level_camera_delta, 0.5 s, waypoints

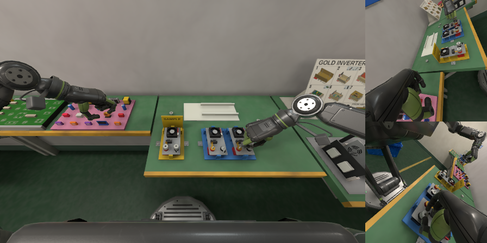R 278 451 243, 1 100 -1, -99 0 -14, 6, tips 17 31 107, 18 61 108, 6 44 65, -10 40 59, -21 40 53. L -303 350 322, 0 100 0, -82 0 -57, 15, tips 17 -26 106, 17 -68 108, 6 -44 74, -10 -40 66, -21 -39 60. Base. Head 0 50. Camera 499, 0 77 64, 100 0 0

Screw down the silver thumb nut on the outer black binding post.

R503501499501606500494t501506497i501492497m501501497r500501498l500501499 L500500500500500500501t500500500i500500500m500500500r500500500l501500500 B500500500
